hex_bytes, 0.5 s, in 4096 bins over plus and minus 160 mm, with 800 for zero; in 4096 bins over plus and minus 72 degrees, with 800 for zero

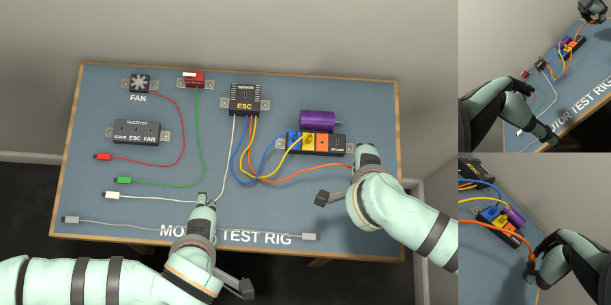R 235 901 260, 6 100 2, 23 -3 97, 3, tips 15 26 91, 15 47 92, 6 38 54. L -41 822 130, 0 100 0, -3 0 -100, 81, tips 13 10 103, 18 -89 104, 3 -90 105. Base. Camera 979, -1 95 31, 100 1 0

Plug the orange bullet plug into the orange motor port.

9009717867F8A24829FFF7F882D7E88057E27E88008007F18047FF800800800800000800800800800800800800800800800800800
